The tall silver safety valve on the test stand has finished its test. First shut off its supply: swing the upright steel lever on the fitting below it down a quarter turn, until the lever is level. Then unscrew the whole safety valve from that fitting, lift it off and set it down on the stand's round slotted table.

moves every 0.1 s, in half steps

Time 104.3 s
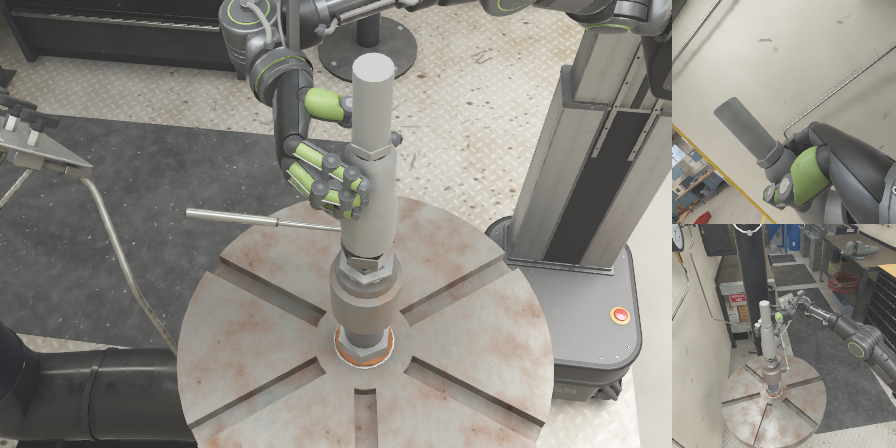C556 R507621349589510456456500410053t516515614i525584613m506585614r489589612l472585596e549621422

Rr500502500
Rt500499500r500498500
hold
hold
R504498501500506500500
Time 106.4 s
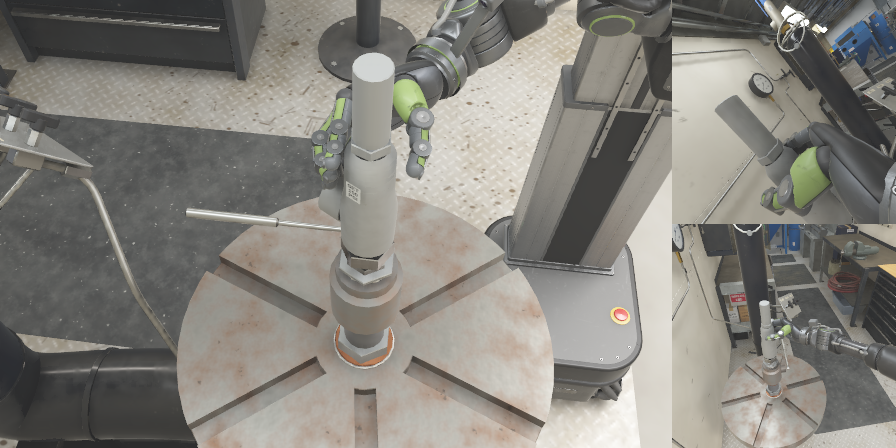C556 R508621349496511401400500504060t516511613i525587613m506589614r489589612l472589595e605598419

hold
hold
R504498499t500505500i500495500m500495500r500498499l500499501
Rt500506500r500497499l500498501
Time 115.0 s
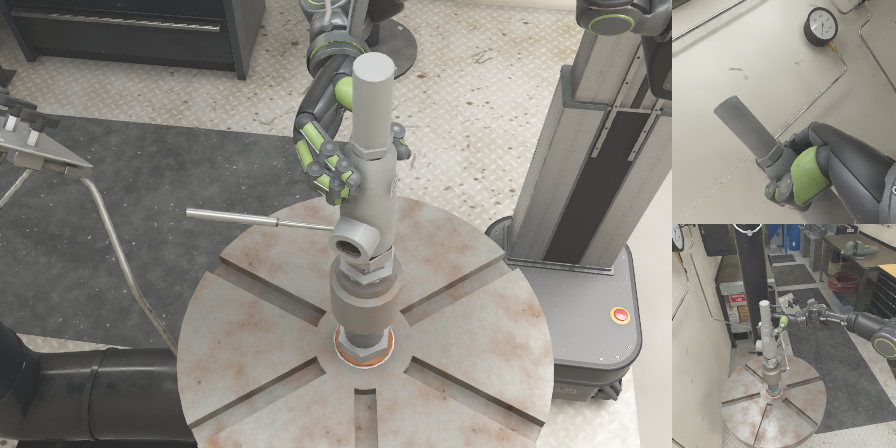C556 R508621348567510426426500433042t516520613i524578614m507579614r489581611l473580598e569600426

R500498497500444500500
R500498497500452500500t502518496l499499500
R500498497500464500500
R501498499500474500500
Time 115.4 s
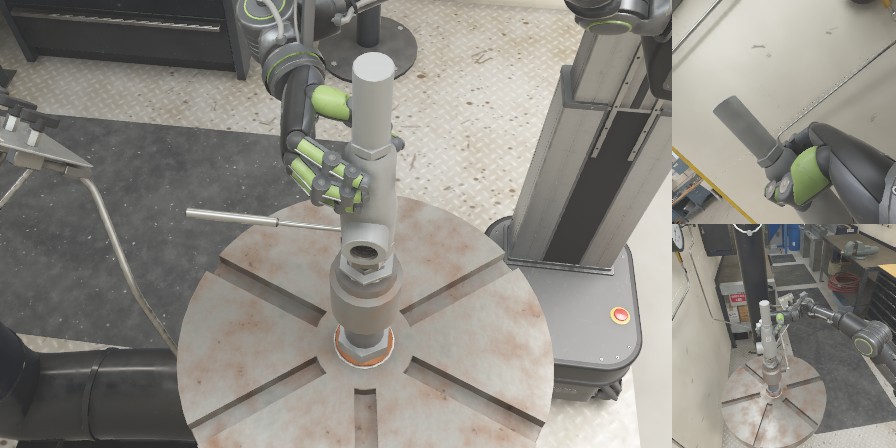C556 R508621348586511450450500414042t516520613i525578614m507578614r489581611l473579598e553613424

R503498500500486500500t502517496i500496500r500497500l499498500
R501498501499494499500
hold
hold
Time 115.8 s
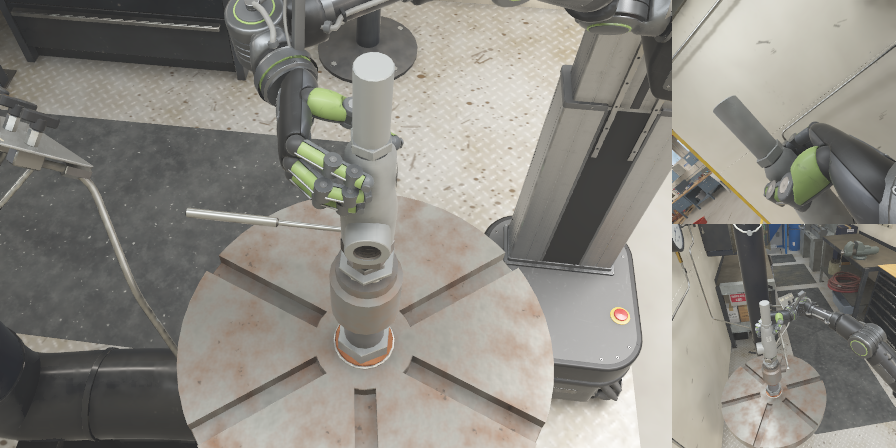C556 R508621348588510454454499411042t517519613i525578614m507578614r489580611l473578598e550618423

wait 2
Rt501511498i500497500m500498500r500498500
R503496503t500502500i500499500m500499500r500499500l499500500
Rt500499500i500501500m500501500r500501500l500501500
R503496503t500499500i500502500m500502500r500502500l500502500
Rt500499500i500503500m500503500r500503500l500503499
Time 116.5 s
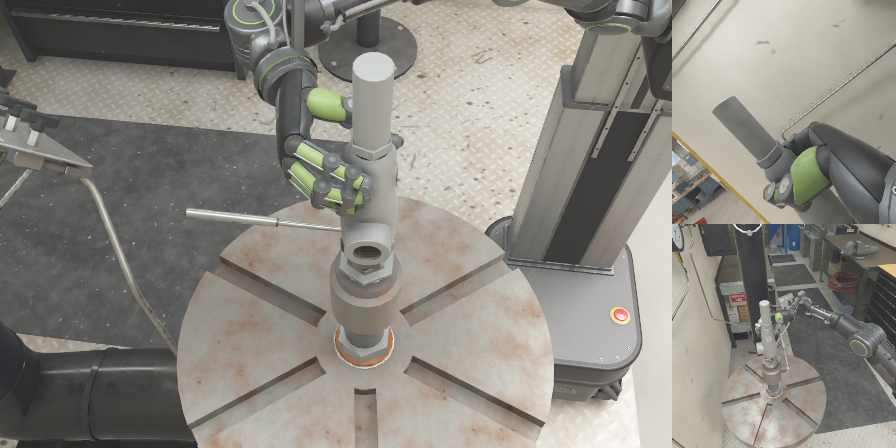C556 R507621348588510454453500412046t516517614i525579614m507579614r489581611l473579598e550618423

Rt500498500i500503500m500503500r500504500l500503499
Rt500494500i500507499m500508500r500507500l499510497
Ri500507499l499510497
Rm500506500
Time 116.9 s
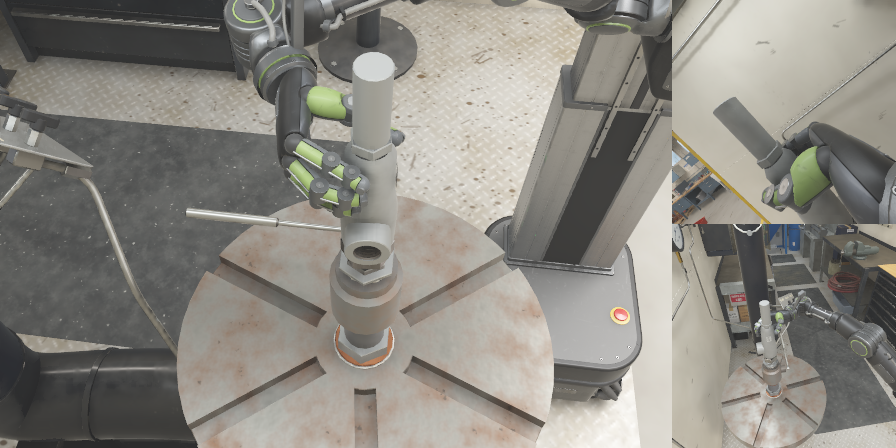C556 R507620349588510454453500412056t516513614i525583614m507586614r489587611l472586596e550618423

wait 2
Rl500499500
Rl500499500
hold
R504498501500502500500
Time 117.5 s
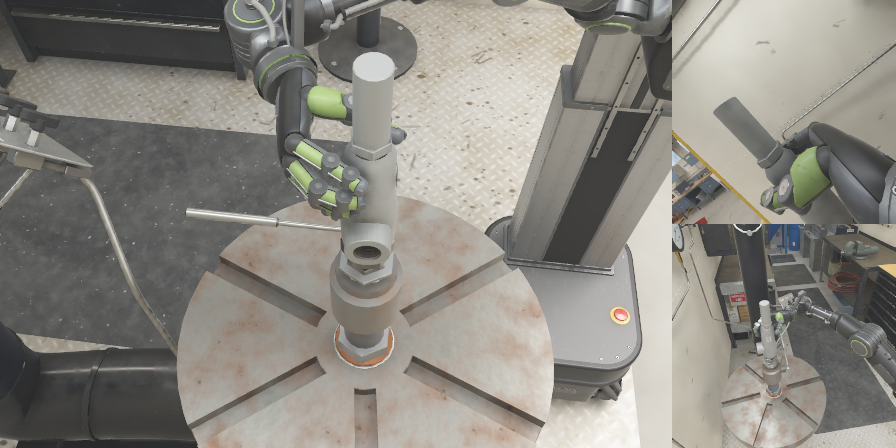C556 R507620349588510454453500412060t516511613i525585613m507589614r489589611l472588595e550618423

R504500501500510500500
R504498501500520500500
R506496503500530500500
R507496504501536501500
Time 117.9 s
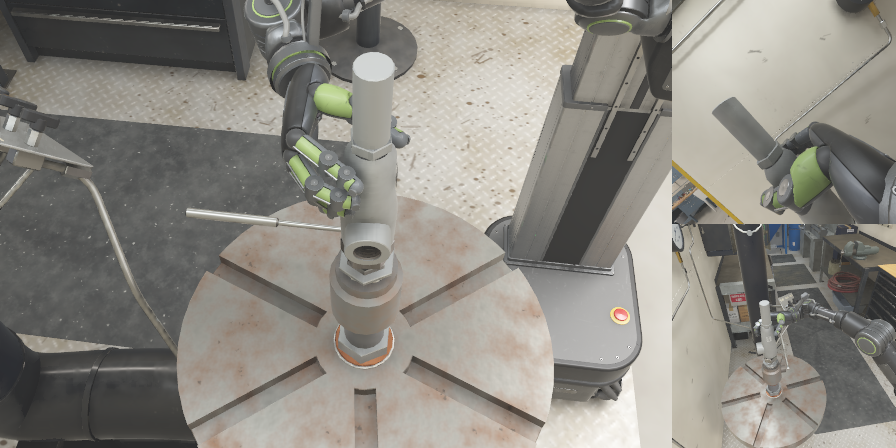C556 R507621348580510441441500419060t516511613i525585613m507589614r489589611l472588595e556611424

R508498506501544501500
R507498504501550501500
R508498503500558500500e598448500
R508500503500564500500e613462481
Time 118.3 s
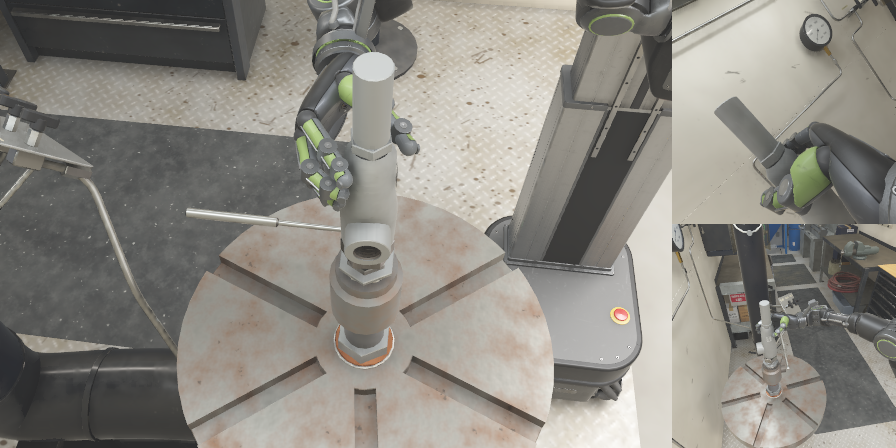C556 R507620348555510417416500445060t516511613i525585613m507589614r489589611l472588595e572599426

R510500504500568500500e622476476
R510500502501568501500
R508500500500562500500
R507500501500552500500
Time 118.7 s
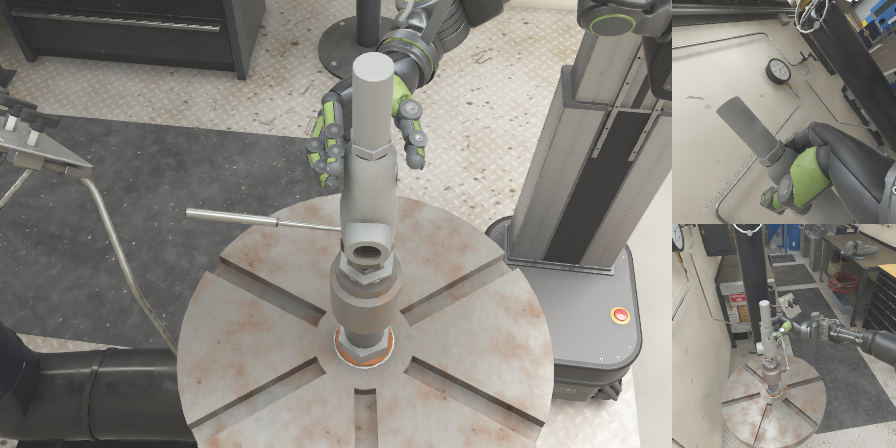C556 R508620349514510402401499486060t516511613i525585613m507589614r489589611l472588595e594596422

R506502500501538499500
R504500499501526499500
hold
hold
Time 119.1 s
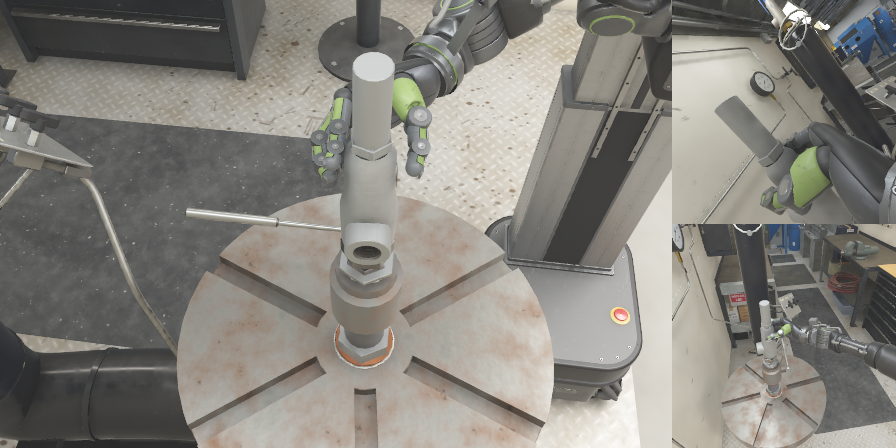C556 R507621349499511401400500501060t516511613i525585613m507589614r489589611l472588595e604598419

hold
Rt500502500i500497500m500498500r500499500l499504499
Rt500505500i500494501m500495500r500495500l500502500
Ri500494501
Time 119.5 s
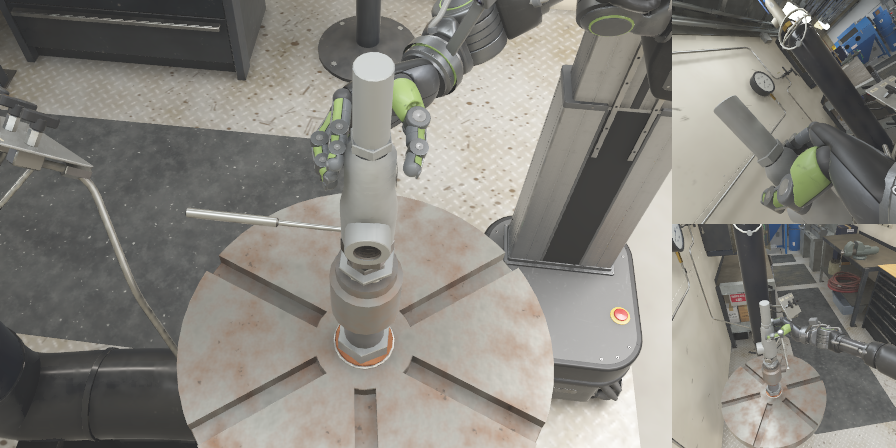C556 R507621349499511401400500501056t516512613i525582614m507587614r489587611l471591594e604598419

Rt500505500i501500500m500495500r500495500l500498501
R506498500t500504500i500501500m500495500r500495500l500498501
Rt500504500m500495500r500495500l500497501
Rt500504500m500495500r500495500l500496501
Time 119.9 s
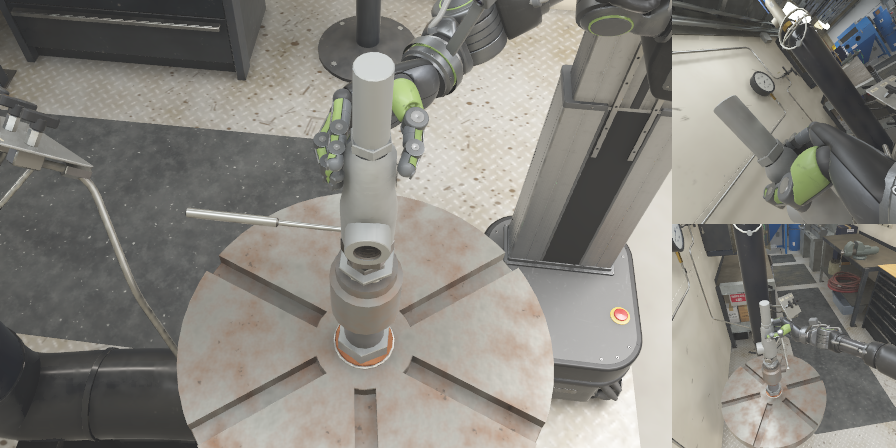C556 R507621349499511401400500501047t516518614i525582614m507581614r489582611l472588596e604598419

Rt500504500m499500500r500500499l500497501
Rt500504500r500501500l500500501
Rt500505499i500497500m500498499r500499500l500497501
Rt501511498i500493500m500495499r500497500l500491502
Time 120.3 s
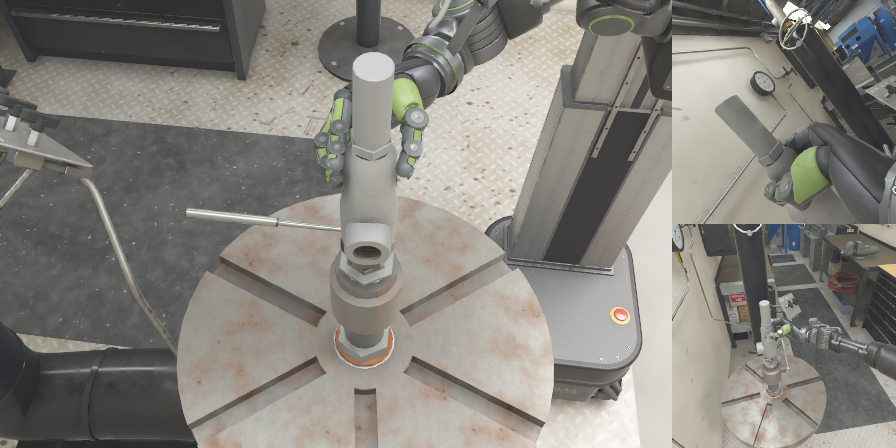C556 R507621349499511401400500501046t516520614i525583614m506582614r489583611l472586596e604598419

Rt501516496i499490500m500492499l500491502
Rr500496500l500498501
R504498501500494500500t501517496r500496500l500499500
R503498500499484499500i500495500r500496500l500498500
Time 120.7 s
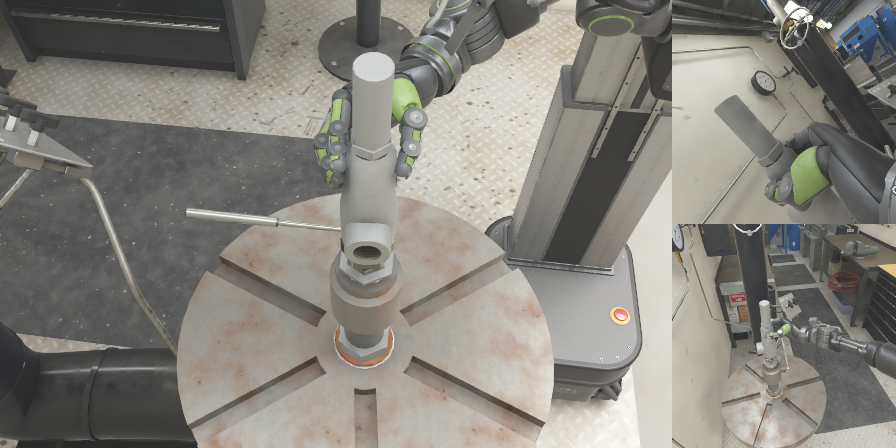C556 R507621349501511401400500499042t516521613i524579614m506580614r489581611l472579598e603598419

R503498500499470499500l500499500
R501498499499460499500l499498501
R500496497500450500500
R500496497500440500500
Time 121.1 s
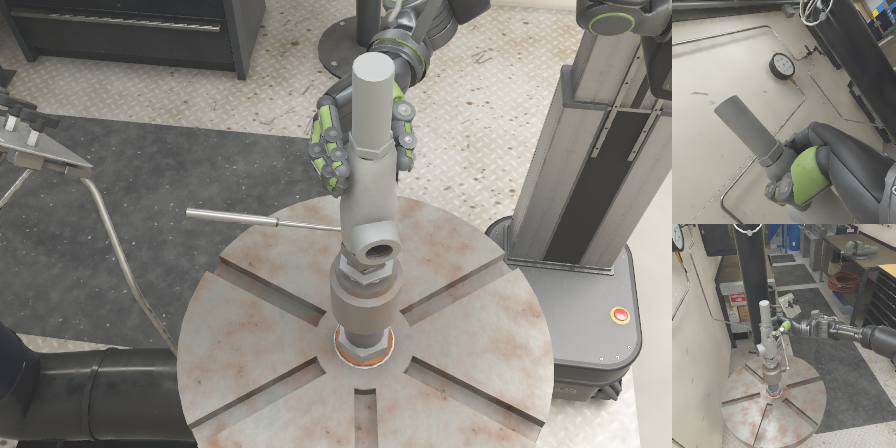C556 R507621348524511404403500476042t516520613i525579614m506579614r489581611l472580598e591595424

R499496499500436500500t502517496l500499500
R499498496499436499500l501500500
R499498496499438499500
R499498496499438499500m500495499l500502500
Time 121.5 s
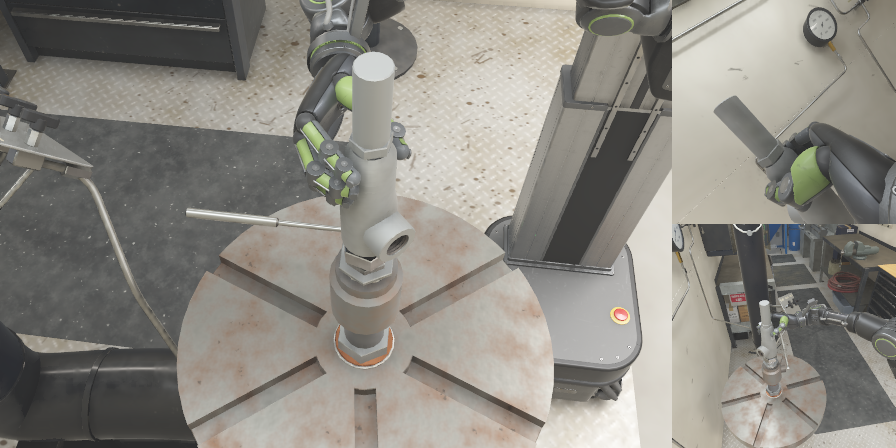C556 R508621348566510426426500433042t516520613i525579614m506579614r488581611l472581598e569600426

R499498496499444501500
R500498497499452501500l499500500
R500498497500464500500l500499500
R501498499500472500500
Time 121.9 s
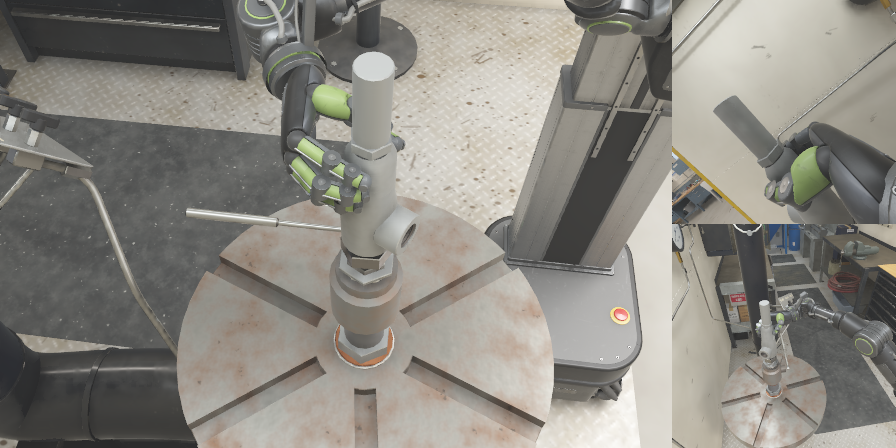C556 R508621348585511448448500415042t516520613i525578614m506579614r489581611l472580598e554613424

R501498499500484500500l500499500
hold
Rl499498501
hold
R501498501
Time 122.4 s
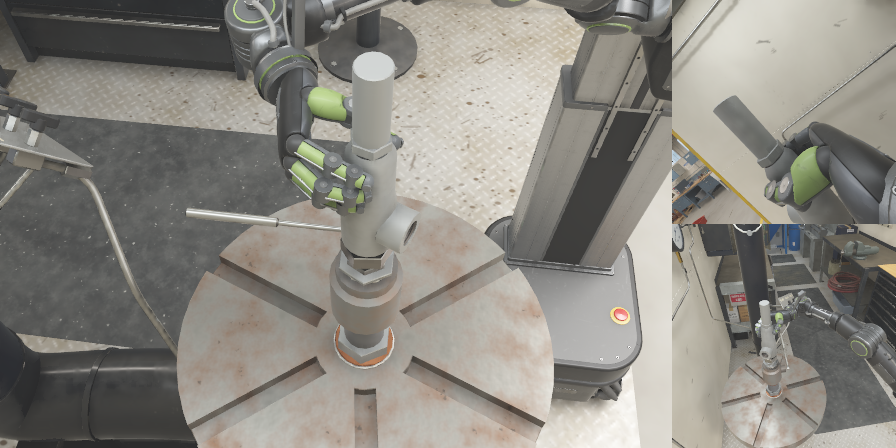C556 R508621348588511454454500411042t516520613i525578614m506579614r489580611l472579598e550618423

Rt501511498i500498500m500498500r500498500l500499500
Rt500502500i500499500m500499500r500499500
R501496501t500499500i500501500m500501500r500501500l501500500
Rt500499500i500502500m500502500r500502500
Rt500499500i500503500m500503500r500503500l500501500
Rt500498500i500503500m500503500r500503500l500503499
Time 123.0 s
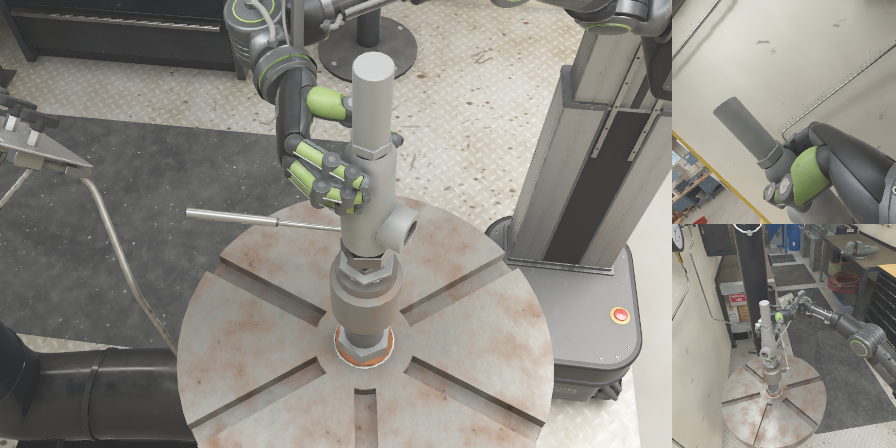C556 R507620348588511454454500411047t516517613i525580614m506581614r489582611l473580598e550618423

Rt500493500i500508499m500508500r500507500l499508498
Rt500493500i500508499m500508500r500508500
Rm500507500r500506500
Rl499505498
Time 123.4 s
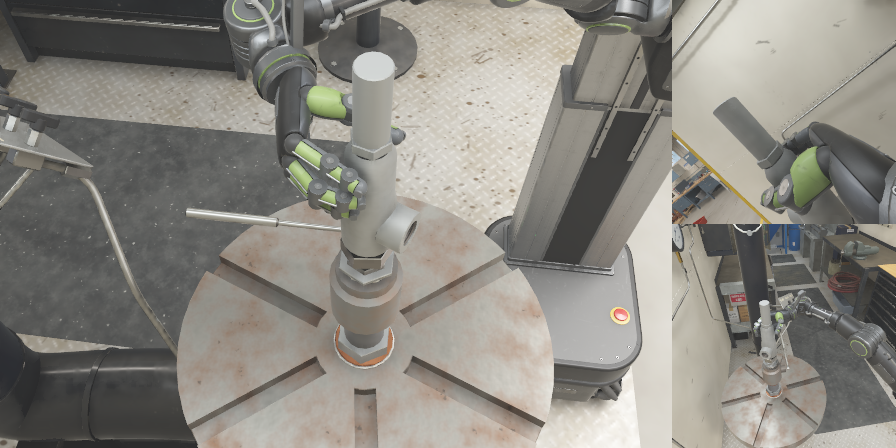C556 R507620348588511454454500411061t516511614i525588613m507589614r489590611l472586596e550618423

hold
Ri500501500
R504498501500502500500
R504500501500510500500
R506500503500520500500
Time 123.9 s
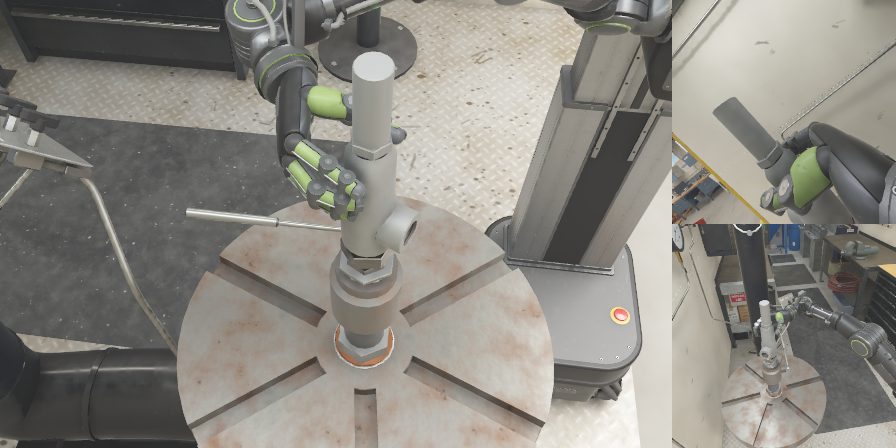C556 R507621348587510452452500413064t516510613i525590613m507590614r489590611l472587596e551616424

R507498504499528501500
R507496504499534501500
R507496504500540500500
R506498503500546500500
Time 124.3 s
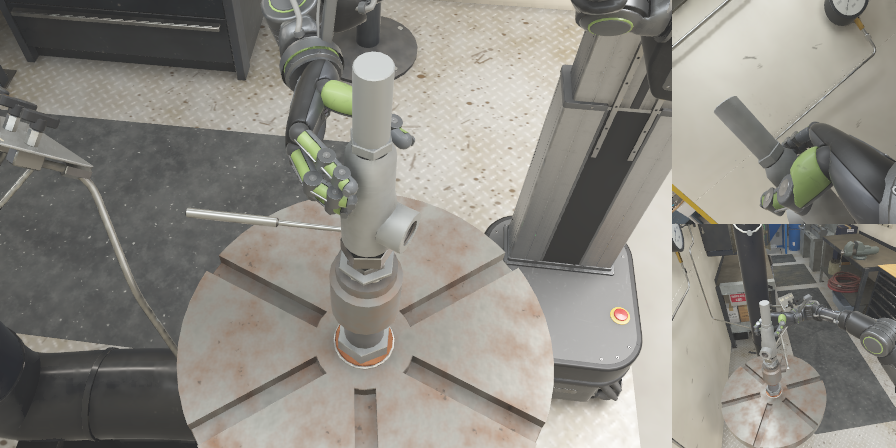C556 R508620348574510434434500425064t516510613i525590613m507590614r489590611l472587596e561605425

R507498504501554501500
R510500502500560500500e603460486
R511502494497564497500e613472473
R510508485494566497500e608488467
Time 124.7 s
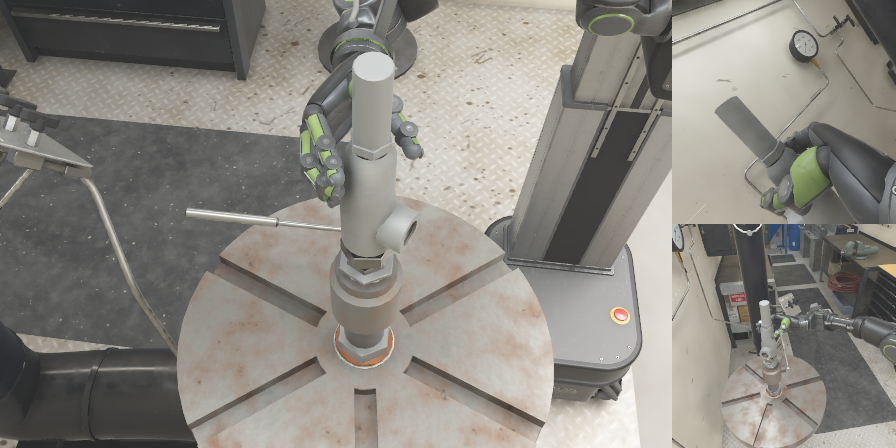C556 R508620348543509410410499456064t516510613i525590613m507590614r489590611l472587596e581597424

R505512473490566496500e595502466
R500514472489562497500e581514463
R496514476489556497500e573526454
R497510483493546499500e563532455
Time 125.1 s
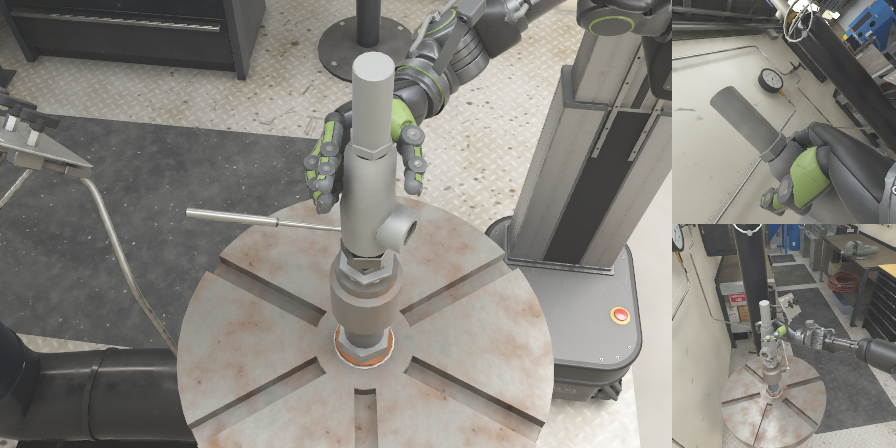C556 R506622344503502400400499497064t516510613i525590613m507590614r489590611l472587596e598598417

R497506489496536499500e546526467
R501502493497524500500e526514483
hold
R504500496l499503499
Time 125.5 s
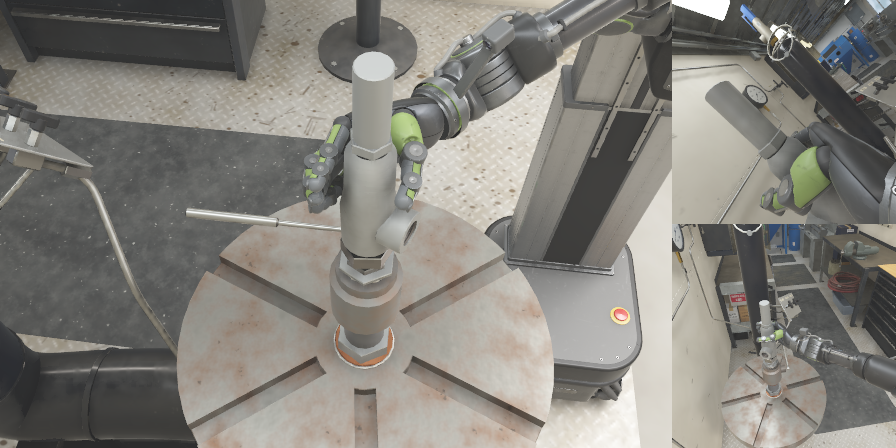C556 R505623343484500401401500516064t516510613i525590613m507590614r489590611l472588596e604602413

Rl499503499
Rl499503499
Rl499502499
hold
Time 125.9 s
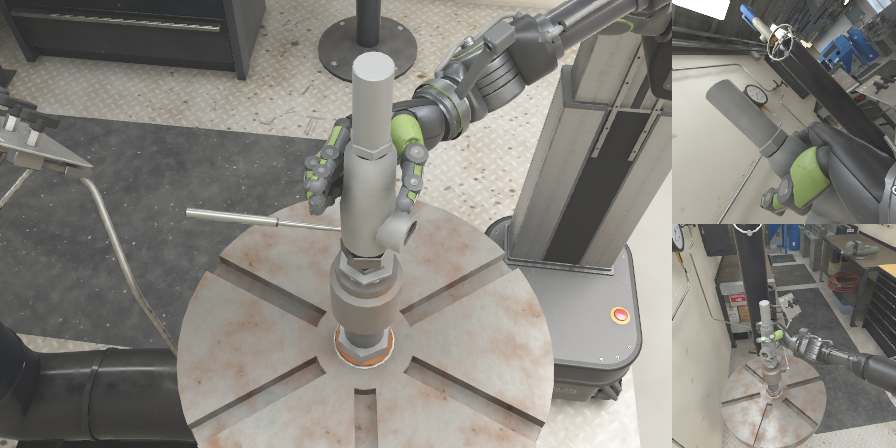C556 R505623342485500401401500515064t516510613i525590613m507590614r489590611l471591594e604602413

Rt500504500i500496501m500495500r500495500
Ri500495501
Rt500504500m500495500r500494500l500501500
Rt500504500i500496501m500495500r500495500
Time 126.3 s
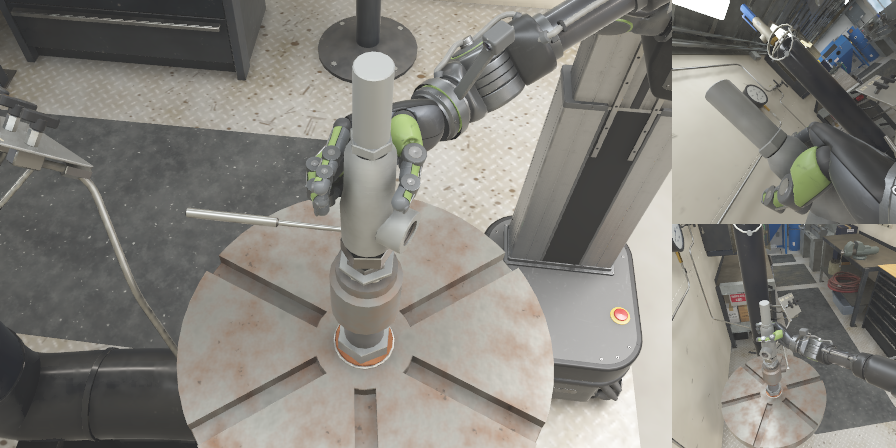C556 R505623342485500401401500515056t516513613i525585613m506585614r489585611l472590595e604602413

Rt500504500i500495501m500495500r500494500
Rt500504500m500495500r500495500
Rt500504500i500496500m500495500r500495500l500501500
Rt500504500i500501500m500495500r500495500
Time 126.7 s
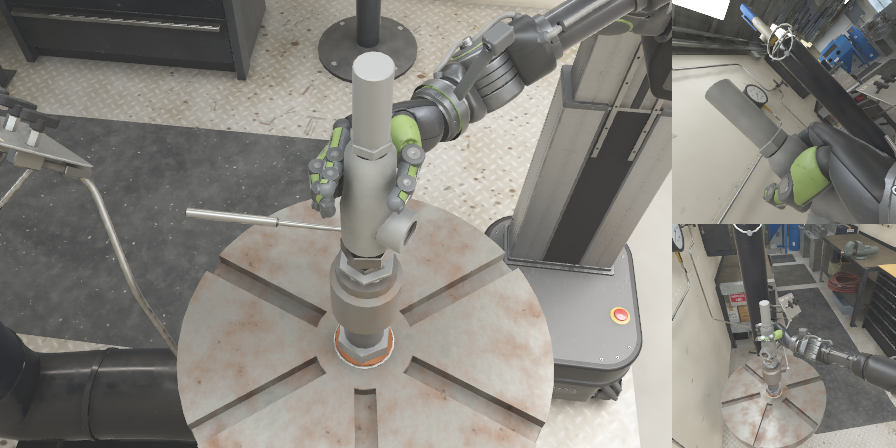C556 R505623342485500401401500515045t516518614i525579614m506579614r489579611l472591594e604602413

Rt500504500m500495500r500495500
Rt500499500m500495500r500495500
Rm500495500r500495500
Rm500495500r500495500
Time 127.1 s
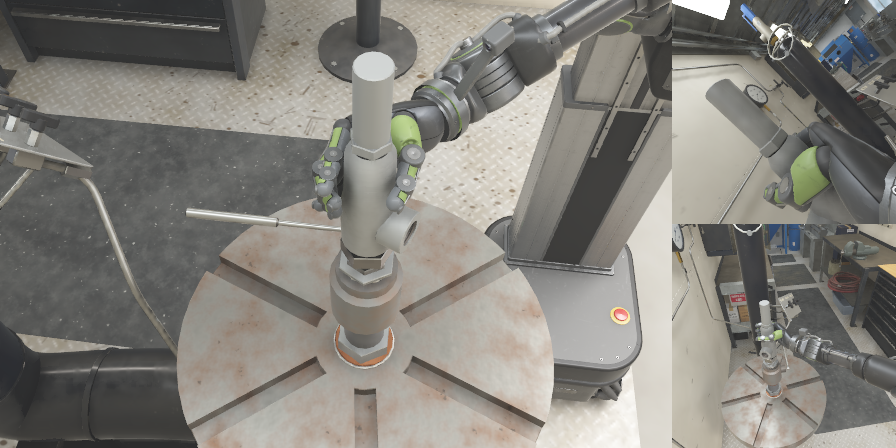C556 R505623342485500401401500515044t516518614i525582614m506574614r489573611l472591594e604602413

Rm500495500r500495500
Rm500495500r500495500
Rm500495500r500495500
Rm500495500r500495500
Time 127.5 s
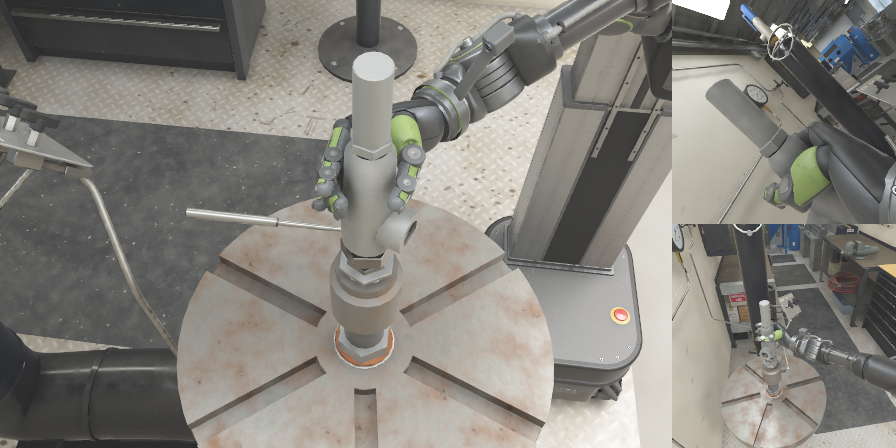C556 R505623342485500401401500515042t516517614i525582614m506568614r489568611l472591594e604602413

Rm500495500r500501500
Rm500495500r500501500
Rm500495500
Rm500495500
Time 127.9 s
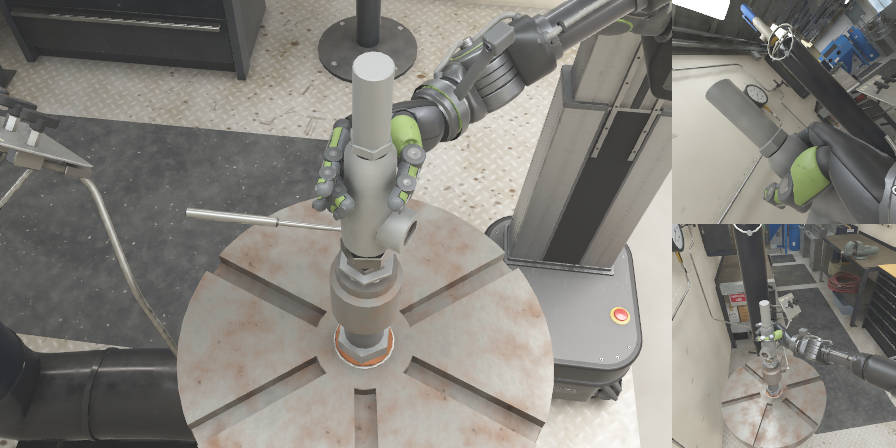C556 R505623342485500401401500515039t516517614i525582614m506561615r489568611l472591594e604602413

Rm500495500
Rt500503500m500498500l500499500
Rt501516497i500493500m500497498r500498500
Rt503532491i499485500m499492496r500496499l500498501
Rt505542482i499478498m499488494r500494499l500497501
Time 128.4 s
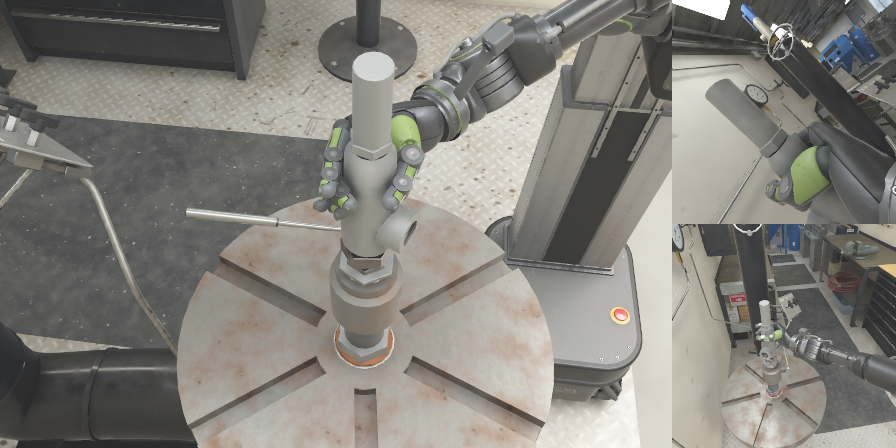C556 R505623342485500401401499515027t516524612i525576614m506559614r489567611l472589595e604602413

Rt504536485i499483498r500493498l499496502
R504498501499498499500t503532487l499497501
R506498503499490499500m500492496l500499500
R507498501499480499500m500493497l500499500
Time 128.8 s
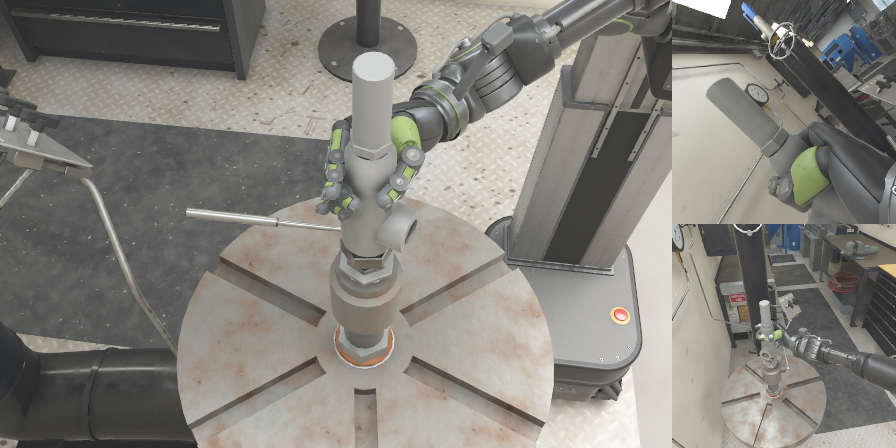C556 R505623342487501401401499513022t517527611i525575614m506555612r489564610l471586596e603601414

R507498501499470499500m500494498r500497500l500501500
R510498502499460499500l500502499e433476537
R510496502497452500500
R511496500499448501500r500496499l501497501
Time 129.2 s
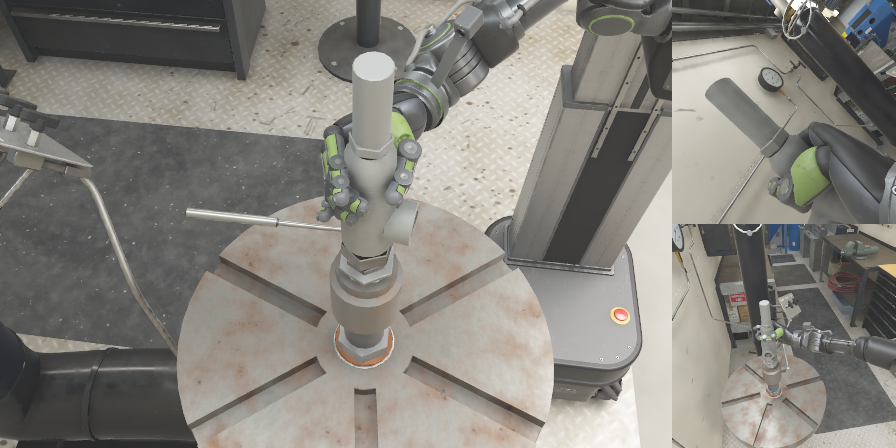C556 R507623341512500401401500488022t516526611i525574614m507555612r489564611l472589595e591597420

R513494502499444499500
R511492503499444499500
R511490503499442499500m499496498l500498501
R510488504500444500500
